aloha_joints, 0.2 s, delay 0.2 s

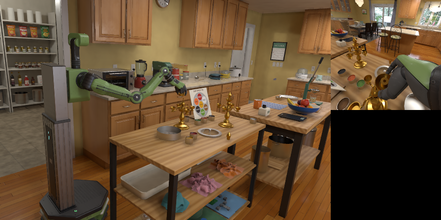R joints 63 34 72 -95 62, 664 -503 285, 46 10 -88, 22 -98 1, 32, tips 14 13 124, 15 76 125, 6 45 63, -10 43 56. Torso joints 681. Base. Camera -687 -1740 640, 67 70 -26, 73 -68 5
[1.097, 0.589, 1.259, -1.666, 1.078, 0.34, 0.014, 0.013, 0.124, 0.015, 0.076, 0.125, 0.006, 0.045, 0.063, -0.010, 0.043, 0.056, 0.681, 0.000, 0.000, 0.000]

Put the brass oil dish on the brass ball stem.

[1.146, 0.550, 1.128, -1.552, 1.019, 0.18, 0.015, 0.026, 0.123, 0.016, 0.063, 0.123, 0.006, 0.045, 0.063, -0.010, 0.043, 0.056, 0.681, 0.000, 0.000, 0.000]
